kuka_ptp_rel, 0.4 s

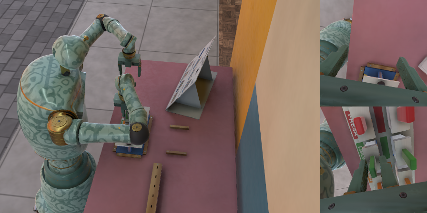R joints 104 16 -84 120 -124 116 -11, 358 -15 955, 0 0 -100, 97 -22 0, 22. L joints 111 64 -85 131 144 -122 7, 385 259 991, -1 1 -100, 98 -22 -1, 90. Torso joints 247. Base. Camera 386 -1251 2244, 8 70 -71, 100 -10 1

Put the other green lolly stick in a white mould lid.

R: PTP_REL {A1 4.06, A2 -0.58, A3 3.19, A4 -1.90, A5 3.75, A6 2.96, A7 -0.23}
R: GRIP(49.2)
L: PTP_REL {A1 -0.06, A2 0.03, A3 0.00, A4 -0.02, A5 -0.06, A6 0.02, A7 -0.06}
